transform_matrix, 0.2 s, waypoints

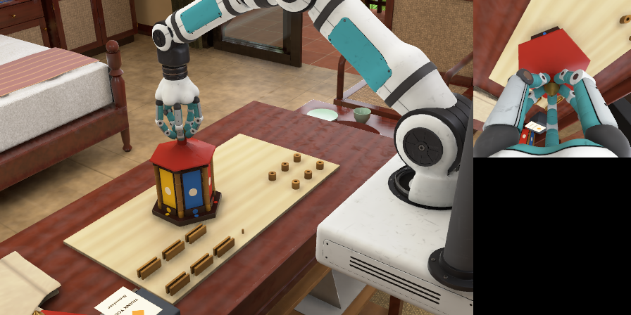R 694 -37 235, 0 0 -100, -98 21 0, 22, tips 0 -20 146, 18 -6 146, 11 15 146, -11 15 146, -19 -5 146. Base. Camera -240 875 875, 56 -67 -49, -78 -62 -4
matrix: -0.210 -0.978 -0.004 0.694 -0.978 0.210 -0.003 -0.037 0.003 0.003 -1.000 0.235; gripper: 0.022; thumb: 0.000 -0.020 0.146; index: 0.018 -0.006 0.146; middle: 0.011 0.015 0.146; ring: -0.011 0.015 0.146; little: -0.019 -0.005 0.146
base: 0.000 0.000 0.000

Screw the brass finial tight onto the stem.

matrix: -0.265 -0.964 -0.003 0.694 -0.964 0.265 -0.003 -0.037 0.003 0.002 -1.000 0.236; gripper: 0.006; thumb: 0.000 -0.003 0.138; index: -0.003 0.001 0.133; middle: -0.003 -0.004 0.133; ring: 0.002 -0.002 0.134; little: 0.003 0.001 0.133
